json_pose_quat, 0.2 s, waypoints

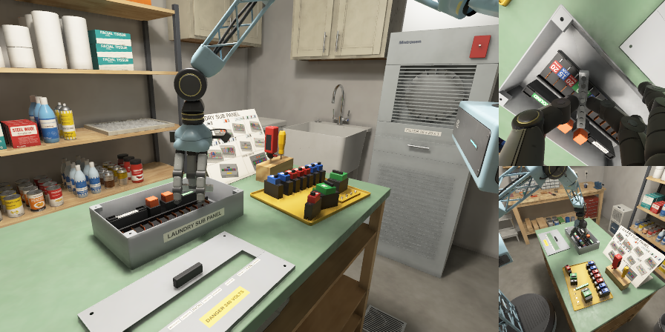R 770 37 124, 3 -3 -100, -49 87 -4, 9, tips 0 -16 175, 30 95 176, 0 16 178, -30 94 176. Camera 252 626 424, 47 -82 -31, -86 -50 1
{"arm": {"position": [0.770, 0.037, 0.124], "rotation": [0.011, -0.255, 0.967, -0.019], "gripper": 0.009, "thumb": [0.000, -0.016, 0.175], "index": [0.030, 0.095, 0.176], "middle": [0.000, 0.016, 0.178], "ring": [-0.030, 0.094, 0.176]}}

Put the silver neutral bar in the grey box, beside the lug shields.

{"arm": {"position": [0.845, 0.127, 0.124], "rotation": [0.028, -0.496, 0.867, -0.031], "gripper": 0.000, "thumb": [0.000, -0.009, 0.172], "middle": [0.000, 0.002, 0.172], "ring": [-0.030, 0.095, 0.177]}}
